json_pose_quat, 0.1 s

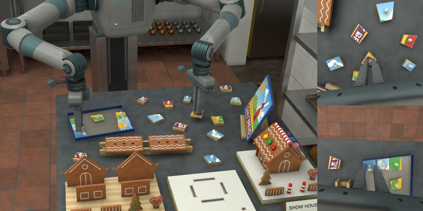R 668 -396 51, 0 0 -100, -94 33 0, 22. L 712 84 51, 0 0 -100, -99 -11 0, 11. Base. Camera 2128 -719 1048, -78 35 -52, 39 92 3
{"right": {"position": [0.668, -0.396, 0.051], "rotation": [0.001, -0.579, 0.816, 0.001], "gripper": 0.022}, "left": {"position": [0.712, 0.084, 0.051], "rotation": [0.000, 0.745, -0.667, 0.003], "gripper": 0.011}, "base": [0.000, 0.000, 0.000]}

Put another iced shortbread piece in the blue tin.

{"right": {"position": [0.665, -0.407, 0.063], "rotation": [0.002, -0.578, 0.816, 0.001]}, "left": {"position": [0.695, 0.054, 0.070], "rotation": [0.000, 0.813, -0.582, 0.001], "gripper": 0.009}}
